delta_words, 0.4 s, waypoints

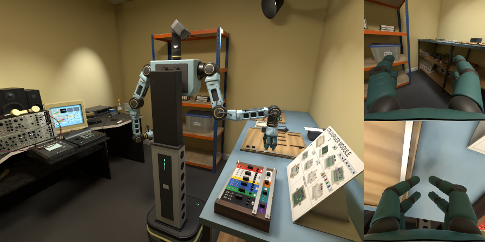R 521 477 1026, -1 100 0, -17 0 -99, 16, tips 19 -16 131, 19 16 131, -19 16 131, -19 -16 131. L -198 554 1558, 86 -10 51, 51 -4 -86, 112, tips 19 66 131, 19 -66 131, -19 -66 131, -19 66 131. Base. Camera 1401, -1 28 96, 100 2 0

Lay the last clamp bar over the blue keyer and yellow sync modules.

R right 47 down 18 away 46 cw 16t500500500i500500500m500500500r500500500 L right 0 B500500500
